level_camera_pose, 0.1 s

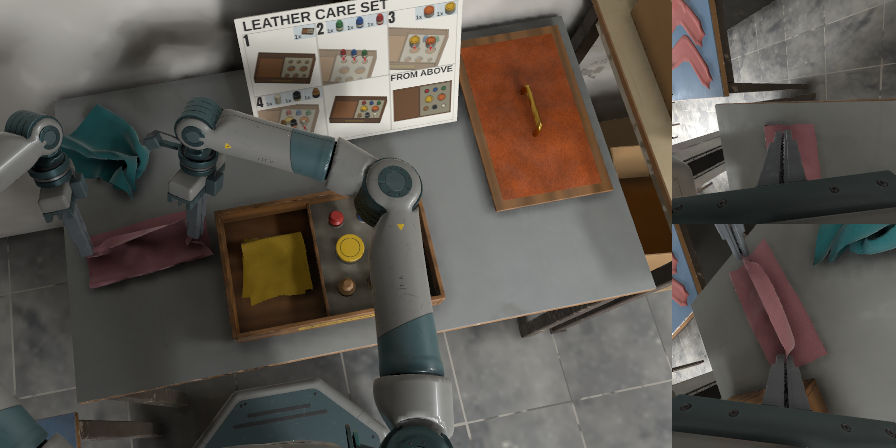R -264 1224 368, -17 87 -46, 35 49 80, 2. L -473 1222 330, 10 83 -55, -22 55 80, 2. Base. Camera 1264, 1 95 30, 100 -1 0
R434806342483587454535549580002 L382805332510583445478555580002 B500500500

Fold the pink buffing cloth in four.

R434807343483587453536550579000 L382806333509582444478557579001
